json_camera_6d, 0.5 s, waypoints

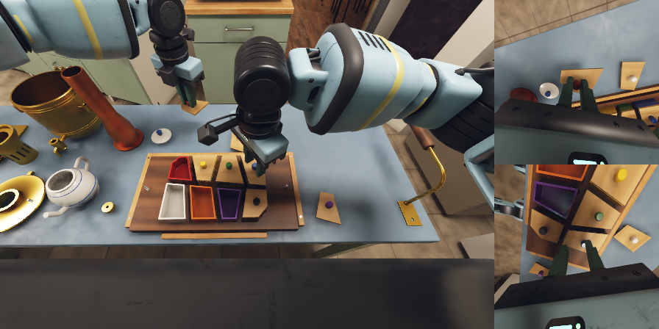R 17 0 417, 0 53 85, -56 -70 44, 32. L -162 -178 530, 0 52 85, 88 40 -25, 14. Base. Head 0 58. Camera 1198, 0 -52 -85
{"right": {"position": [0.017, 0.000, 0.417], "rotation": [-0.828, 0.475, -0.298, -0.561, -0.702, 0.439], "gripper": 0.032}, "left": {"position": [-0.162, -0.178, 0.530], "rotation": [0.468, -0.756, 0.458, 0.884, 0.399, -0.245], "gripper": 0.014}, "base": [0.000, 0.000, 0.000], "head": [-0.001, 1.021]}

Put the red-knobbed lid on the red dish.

{"right": {"position": [0.151, 0.040, 0.394], "rotation": [-0.704, 0.599, -0.382, -0.710, -0.597, 0.374], "gripper": 0.032}, "left": {"position": [-0.168, -0.085, 0.453], "rotation": [0.969, -0.210, 0.133, 0.248, 0.827, -0.504], "gripper": 0.000}, "base": [0.000, 0.000, 0.000], "head": [-0.002, 1.020]}
